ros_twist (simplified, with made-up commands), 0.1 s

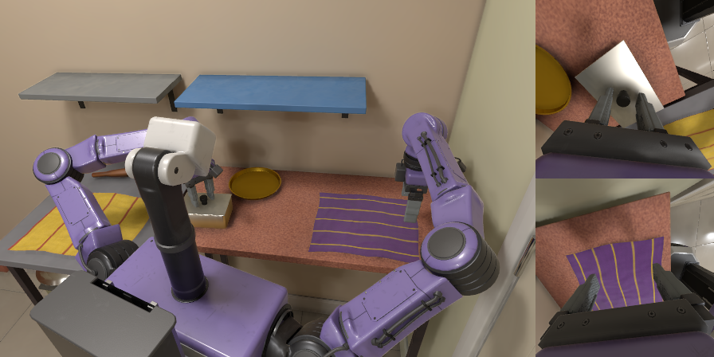R 538 -314 909, 0 0 -100, -97 -24 0, 94. L 376 226 876, 0 0 -100, -91 42 1, 42. Base. Camera -252 -359 1536, 70 40 -59, 46 -89 -6

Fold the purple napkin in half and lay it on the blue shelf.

right_twist: {linear: {x: 0.000, y: 0.000, z: 0.000}, angular: {x: 0.00, y: 0.00, z: 0.00}}
right_gripper: {position: 0.094}
left_twist: {linear: {x: 0.042, y: -0.101, z: 0.077}, angular: {x: 0.00, y: 0.00, z: 0.45}}
left_gripper: {position: 0.044}
cmd_vel: {linear: {x: 0.000, y: 0.000}, angular: {z: 0.00}}
